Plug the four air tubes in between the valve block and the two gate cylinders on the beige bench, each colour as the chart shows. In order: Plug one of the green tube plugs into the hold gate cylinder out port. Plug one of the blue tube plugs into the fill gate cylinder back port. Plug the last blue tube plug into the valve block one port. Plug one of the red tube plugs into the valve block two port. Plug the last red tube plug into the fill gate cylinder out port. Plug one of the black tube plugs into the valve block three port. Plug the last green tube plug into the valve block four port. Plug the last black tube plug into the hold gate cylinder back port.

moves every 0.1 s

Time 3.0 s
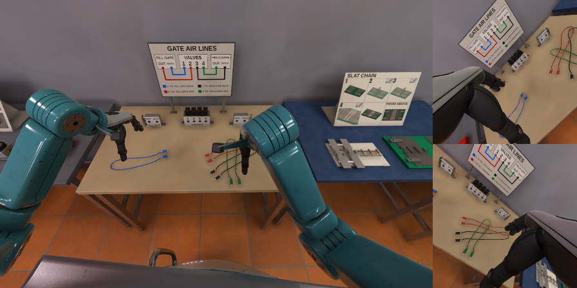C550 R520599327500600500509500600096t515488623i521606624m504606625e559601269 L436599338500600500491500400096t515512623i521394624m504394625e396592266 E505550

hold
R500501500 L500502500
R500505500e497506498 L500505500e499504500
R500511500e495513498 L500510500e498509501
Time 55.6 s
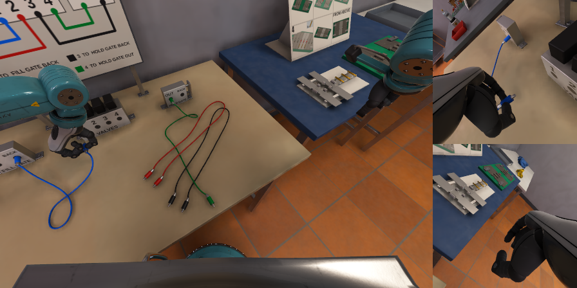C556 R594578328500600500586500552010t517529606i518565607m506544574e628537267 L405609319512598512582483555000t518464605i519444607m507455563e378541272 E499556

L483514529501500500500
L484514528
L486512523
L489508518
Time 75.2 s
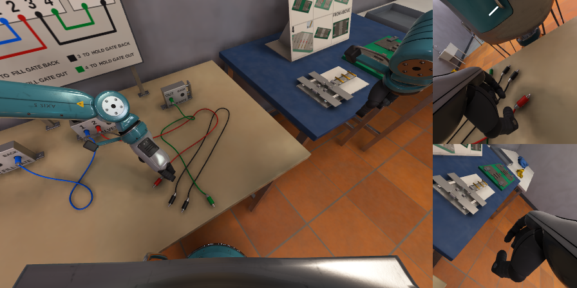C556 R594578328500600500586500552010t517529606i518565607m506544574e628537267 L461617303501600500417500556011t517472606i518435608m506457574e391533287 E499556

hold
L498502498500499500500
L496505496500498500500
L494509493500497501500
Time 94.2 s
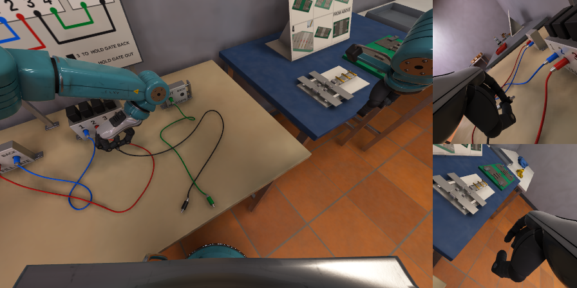C556 R594578328500600500586500552010t517529606i518565607m506544574e628537267 L425610321472595483572532562000t518464605i519444608m507455563e416536302 E499556

L489500509501516501500
L494500505501509500500
L498500502500503500500
hold
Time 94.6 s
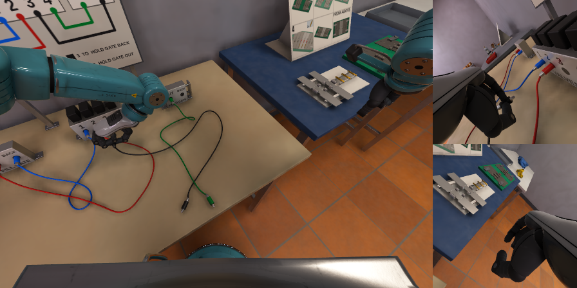C556 R594578328500600500586500552010t517529606i518565607m506544574e628537267 L422610323470595487578532553000t518464605i519444608m507455563e416534301 E499556

hold
L496501507t501483491i504519486
L490501515
L485504524
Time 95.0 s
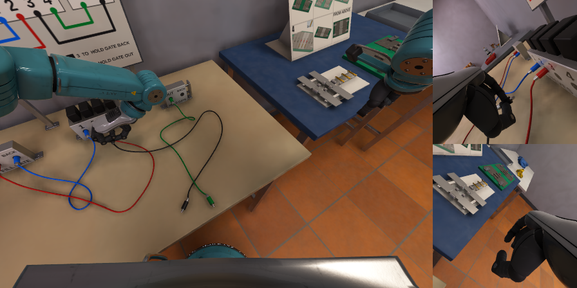C556 R594578328500600500586500552010t517529606i518565607m506544574e628537267 L419610328470595487578532553000t518464605i519444608m507455563e416535301 E499556

L482508530501499501500
L482510529
L485511524
L489508518
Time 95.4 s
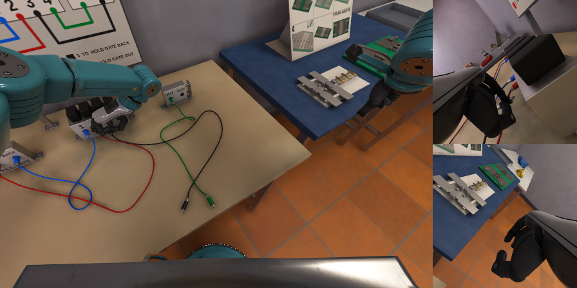C556 R594578328500600500586500552010t517529606i518565607m506544574e628537267 L413614339469594487577533554000t518464605i519444608m507455563e421541303 E499556

L492504513
L495502509
L496501507
L497500505
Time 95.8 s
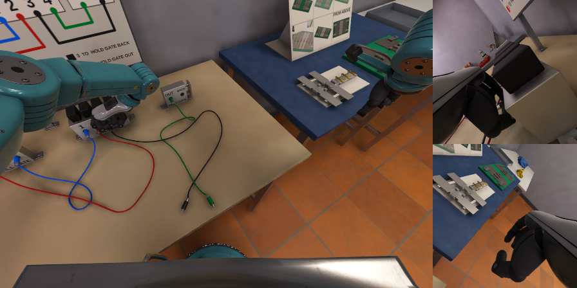C556 R594578328500600500586500552010t517529606i518565607m506544574e628537267 L410615343469594487577532554000t518464605i519444608m507455563e424544303 E499556

L497500505
L497500505501499500500
L497500506501497501500
L498500507501496501500
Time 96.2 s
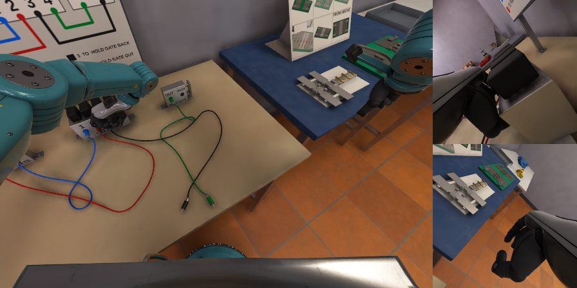C556 R594578328500600500586500552010t517529606i518565607m506544574e628537267 L409615344469594487575533557000t516464605i519444608m507455563e426545304 E499556

L497500507502496501500t503484492i504519485
L497500507502497500500
L497500507
L497500507
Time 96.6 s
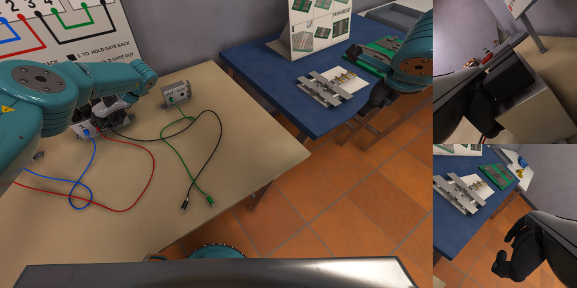C556 R594578328500600500586500552010t517529606i518565607m506544574e627537268 L409615346469594487573532560000t514464605i519444608m507455563e429547304 E499556

Lt506483490i504518487
L498500503499502500500
L499500500498504500500
L499501499498504499500
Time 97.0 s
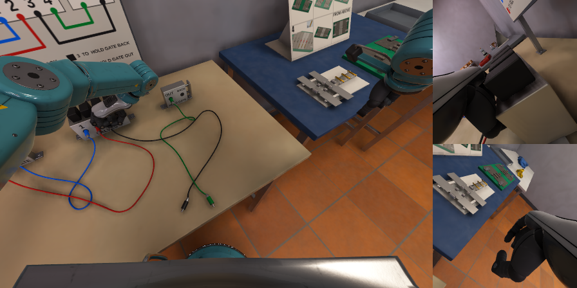C556 R594578328500600500586500552010t517529606i518565607m506544574e628537267 L409615345469594488576532557000t515464605i519444608m507455563e428546304 E499556

hold
hold
hold
L499500502
L500500504
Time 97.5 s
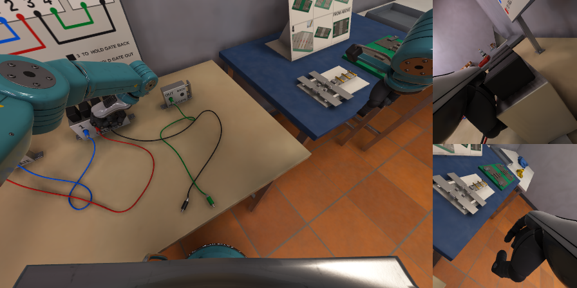C556 R594578328500600500586500552010t517529606i518565607m506544574e628537267 L409615345470594487577532556000t516464605i519444608m507455563e427546304 E499556

L500499505
L501499506
L499499506
L497498504
